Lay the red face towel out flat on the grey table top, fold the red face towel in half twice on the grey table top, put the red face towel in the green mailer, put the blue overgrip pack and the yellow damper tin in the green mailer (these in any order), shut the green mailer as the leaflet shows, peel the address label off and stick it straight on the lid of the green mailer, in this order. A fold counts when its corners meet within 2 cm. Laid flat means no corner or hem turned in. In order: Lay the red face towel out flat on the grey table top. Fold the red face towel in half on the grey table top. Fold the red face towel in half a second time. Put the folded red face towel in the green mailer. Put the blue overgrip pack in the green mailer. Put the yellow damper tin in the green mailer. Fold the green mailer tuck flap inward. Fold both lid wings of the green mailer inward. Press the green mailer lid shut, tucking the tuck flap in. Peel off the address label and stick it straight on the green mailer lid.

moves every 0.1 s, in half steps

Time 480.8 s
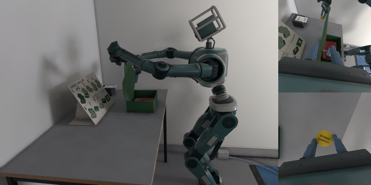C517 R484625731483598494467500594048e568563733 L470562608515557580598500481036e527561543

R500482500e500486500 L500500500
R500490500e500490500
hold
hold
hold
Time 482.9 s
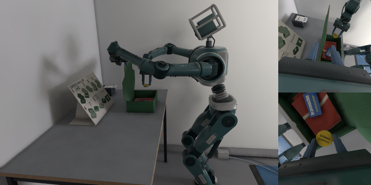C517 R508617659493599485412501547048e561553724 L470562608515558580598500481036e527561543

R480560454500494502500e466528460
R487570475500496502500e479528475
R494572488e489530487
R498570498
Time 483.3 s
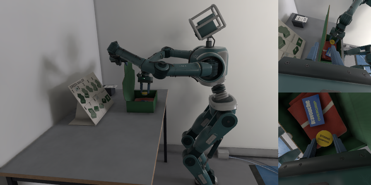C517 R505629652493599485410500544048e556560718 L470562608515558580598500481036e527561543

R500562502
R500552502500500500517
R500530500
R500510500
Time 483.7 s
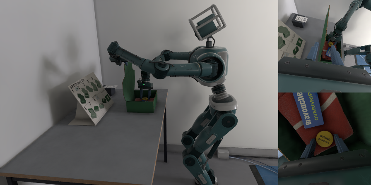C517 R505642652493599485410500544055e555566717 L470562608515558580598500481036e527561543

hold
hold
hold
hold
R500460500
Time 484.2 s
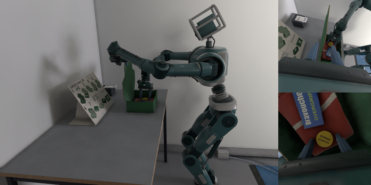C517 R505642652493599485410500544065e555566717 L470562608516558580598500481036e527561543

R502420500e508458510
R503404507498500500500e511450513
R505410515498500500475e518458520
R509416531496498501500e531464536
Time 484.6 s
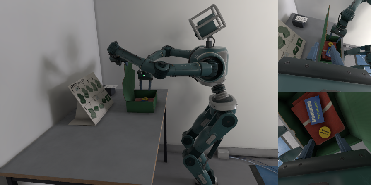C517 R506622654492598483410500543060e558557720 L470562608516557580598500481036e527561543

R513420550493496503500
R518424568491494504500
R521428579489494504500
R522430585489494502500
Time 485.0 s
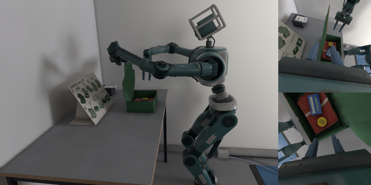C517 R509607667490597477408500540040e569552732 L470562608516557580598500481036e527561543

R523430587489494502500e566490552
R524430585489492504500e567490546
R522430585489492504500
R518432582489494504500
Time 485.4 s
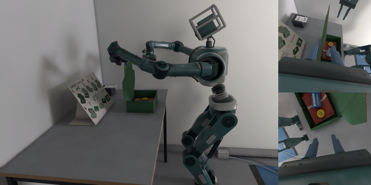C517 R515590688489594467406501534040e584551743 L470562608516557580598500481036e527561543

R511438576487494503500
R487452559487492503500
R458468540485490505500
R428488519480488506500e458502478
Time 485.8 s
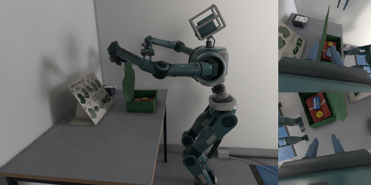C517 R510580699489589455404502528040e588552745 L470562608515558580598500481036e527561543

R405502503478488507500e433504462
R395510493478488507500e418508447
R396514489480490508500
R430510490487494505500
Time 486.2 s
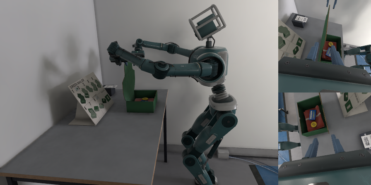C517 R491581699489580441402501520040e571553734 L470562608515558580598500481036e527561543

R473504494495498503500
hold
R500502500
hold
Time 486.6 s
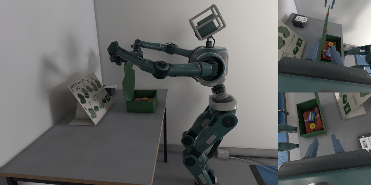C517 R488582698488579439402500519040e568554732 L470562608515558580598500481036e527561543

hold
L504518528500500500497
L508536555
L508542563500500500497
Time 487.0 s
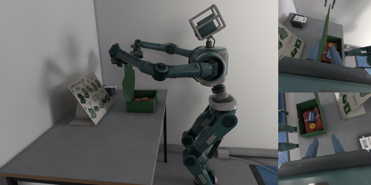C517 R488582698488579440402500519040e568554732 L471567616516558580598500481030e526564544

L507534553
L504520530500500500497e499508504
L502506511
hold
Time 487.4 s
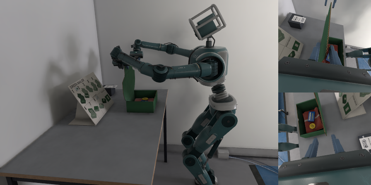C517 R488582698488579440402500519040e568554732 L472570621516558580598500481027e526566546

L500500498500500500497
hold
L500500500500498500497
hold
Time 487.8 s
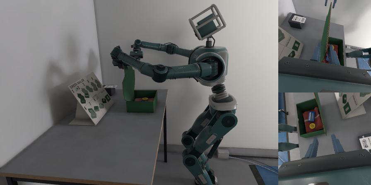C517 R488582698488579440402500519040e568554732 L472570621515558580598500482021e526566545

L500500500500500500497
hold
L500498500500500500497
hold
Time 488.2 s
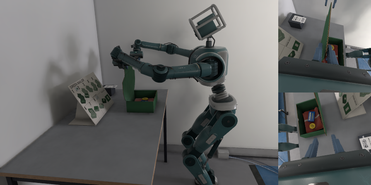C517 R488582698488579440402500519040e568554732 L472570621515558580598500482015e526566545

L500500500500500500497
hold
L500500500500500500497
L500500500
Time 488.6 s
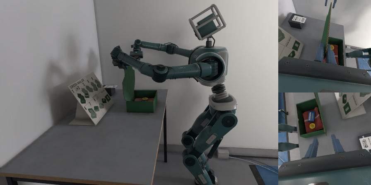C517 R488582698488579440402500519040e568554732 L472570621515558580598500481008e526566545

L500500500500500500497
hold
hold
L500500500500500500497
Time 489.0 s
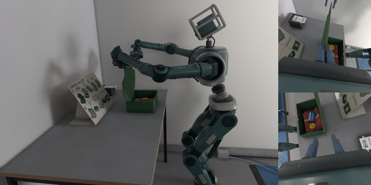C517 R488582698488579440402500519040e568554732 L472570621515558580598500482003e526566545

hold
hold
L513502497505502522507
L526506494508502545500
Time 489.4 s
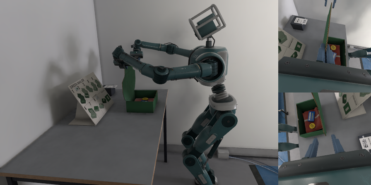C517 R488582698488579439402500519040e568554732 L474570621509557582598511482002e527568542

L533508491510502554500
L528510492510502554500
L522512495510502554500e537536437
L517516496510500554500e538534443
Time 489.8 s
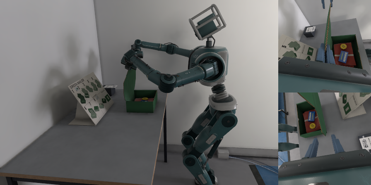C517 R488582698488579439402500519040e568554732 L480571619488550586585549483003e534576527

L515518497510500556500e538536449
L515520497510500556500
L513520497510500554500
L511520496508500553500
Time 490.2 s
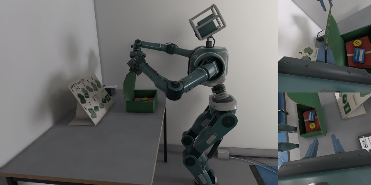C517 R488582698488579439402500519040e568554732 L483574619470534589559580489003e542584517

L509522498508500553500
L507524497508500553500
L505524497508500553500
L502524498508500555500
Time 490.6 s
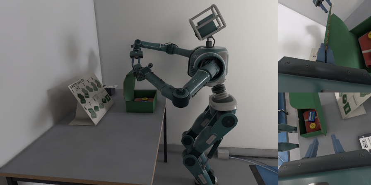C517 R488582698488579439402500519040e568554732 L485578618461514591523597495003e550593512

L500524500508500553500
L500524500510500554500
L498524502510500554500
L494520499508500547500
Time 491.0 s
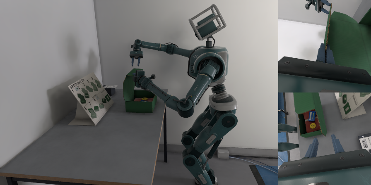C517 R488582698488579440402500519040e568554732 L485583619461491592484599503003e557609516

L494506499501498513500e508518512
L496492501496498474500
L496484501492500455500
L496484501490500453500
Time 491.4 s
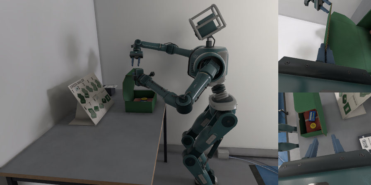C517 R488582698488579440402500519040e568554732 L484581619460502591502600499003e554602514

L496484499490500453500
L496484499491500451500e473440494
L494484501491500451500e470450506
L494484501492500453500e470460514
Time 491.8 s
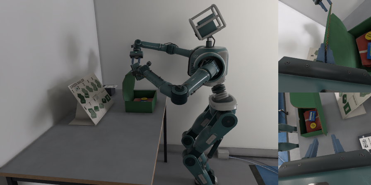C517 R488582698488579440402500519040e568554732 L483577619464523590538592492003e548589512

L494484501492500453500e471466518
L493486503492500455527e470468522
L496492501496500472500
hold
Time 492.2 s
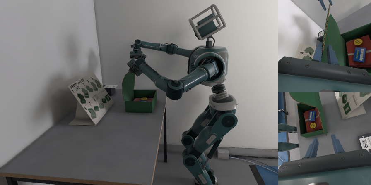C517 R488582698488579440402500519040e568554732 L482575619471535589560579488016e543582515

L500496500500502500500
hold
hold
hold
hold
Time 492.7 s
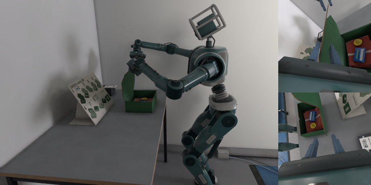C517 R488582698488579440402500519040e568554732 L482574619472535589560579488030e542582516

L509490467498498498500
L515482436497496495510
L509482426494494490500
L495494433487492483500
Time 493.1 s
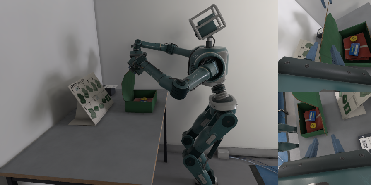C517 R488582698488579440402500519040e568554732 L484571606471540587565575487040e547580510

L481504440481490475500
L472512444478488468500
L465516445477486466500
L465518447475486464500
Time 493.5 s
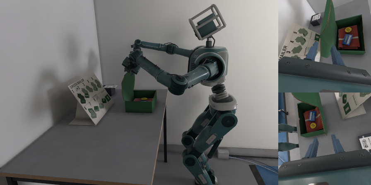C517 R488582698488579440402500519040e568554732 L477574594475560576582555483040e545575510

L467520458475490464500e466466533
L466522468480492463500e464468539
L469524483483494459500
L471526493487496458500
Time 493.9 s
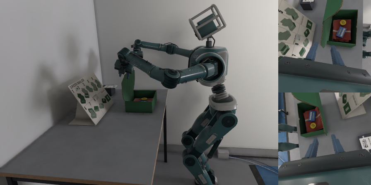C517 R488582698488579440402500519040e568554732 L471578588489574566594530482040e538568519

L472526504489498459500
L475526509491500459500
L486516507494500474500
hold
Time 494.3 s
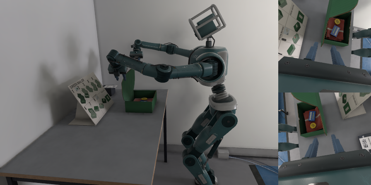C517 R487582698488579440402500519040e568554732 L467583589511579561598501481040e529564535

hold
hold
R497522485497500503497 L496522516504500501497
R497544469495502505500 L495542530508502502500
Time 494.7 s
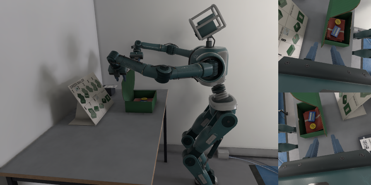C517 R487585696487578439402499519037e568555732 L466586591510578562598502481037e529565535

R496552464495502505497 L496548536508502502500
R497546467495502505500 L498544534505502503497
R497542469497500503497 L501540531503502503500
R496538474498500502500 L502534527504500501497
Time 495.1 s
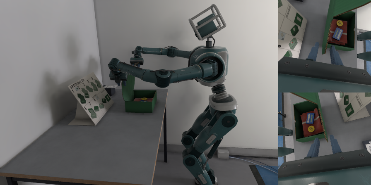C517 R487595688484576436402497520032e570561734 L466595598510576565598505480031e529571536

R496522483500500502497 L500520516
L501508506500500500497
R500498500
R500500502500500500497 L500500500500500500497
